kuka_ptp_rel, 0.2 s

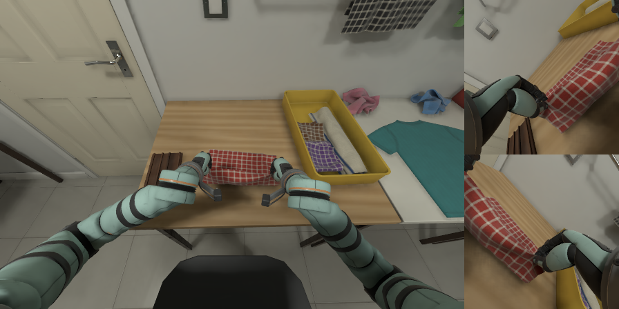R joints 16 25 -31 138 30 -112 78, 409 -135 78, 23 3 -97, 97 2 23, 0, tips 15 38 103, 18 47 105, 4 42 103. L joints 33 31 -45 133 38 -115 94, 424 78 86, 23 -5 -97, -97 11 -23, 0, tips 11 -41 101, 18 -47 105, 3 -46 104. Torso joints 234. Base. Head 0 46. Camera 142 0 550, 59 0 -81, 0 -100 0

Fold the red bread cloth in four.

R: PTP_REL {A1 0.96, A2 0.19, A3 -0.15, A4 -1.30, A5 -1.72, A6 1.24, A7 -0.02}
L: PTP_REL {A1 1.40, A2 -0.05, A3 0.43, A4 -2.12, A5 -0.42, A6 1.91, A7 -1.00}
